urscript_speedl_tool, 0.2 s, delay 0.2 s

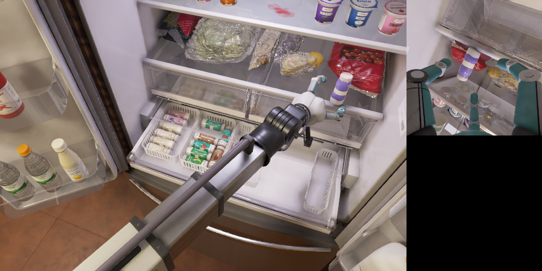R 329 647 624, 66 35 67, -71 -1 70, 96, tips 0 -56 147, 49 28 147, -49 28 147. Camera 1001, -3 79 61, 100 3 0

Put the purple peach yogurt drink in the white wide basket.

speedl(in_tool([-0.002, 0.001, 0.003, 0.00, 0.00, 0.00]), a=5)
rq_move(82)
set_thumb([0.000, 0.000, 0.000])
set_index([0.000, 0.000, 0.000])
set_middle([0.000, 0.000, 0.000])
